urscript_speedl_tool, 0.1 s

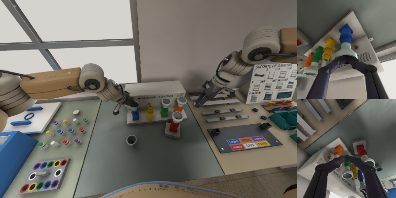R 256 388 346, -19 98 10, -49 0 -87, 5, tips 0 -11 146, 0 10 147. L -87 442 392, 27 84 47, -87 0 49, 0, tips 0 9 145, 0 -7 146. Base. Head -7 45. Camera 609, 0 72 70, 100 0 0

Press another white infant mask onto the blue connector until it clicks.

speedl(in_tool([0.000, 0.000, 0.000, 0.00, 0.00, 0.00]), a=5) # right
rq_move(246) # right
set_thumb([0.000, 0.000, 0.000]) # right
set_index([0.000, 0.000, 0.000]) # right
speedl(in_tool([0.021, -0.003, 0.032, 0.00, 0.00, 0.00]), a=5) # left
rq_move(248) # left
set_thumb([0.000, 0.000, 0.000]) # left
set_index([0.000, 0.000, 0.000]) # left
set_base([0.000, 0.000, 0.00])
set_head([0.00, 0.00])
